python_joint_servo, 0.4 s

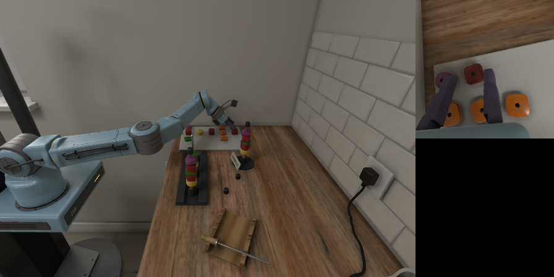R joints -2 85 95 60 75 -89 91, 788 320 63, 74 1 -67, 1 -100 0, 40. Torso joints 499. Camera 669 -560 503, 0 87 -50, 100 0 1
arm.servo_j([-0.035, 1.484, 1.666, 1.047, 1.311, -1.555, 1.596])
arm.gripper.move(0.040)
torso.move(0.499)

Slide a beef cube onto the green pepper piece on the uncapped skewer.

arm.servo_j([-0.060, 1.519, 1.637, 0.980, 1.264, -1.475, 1.558])
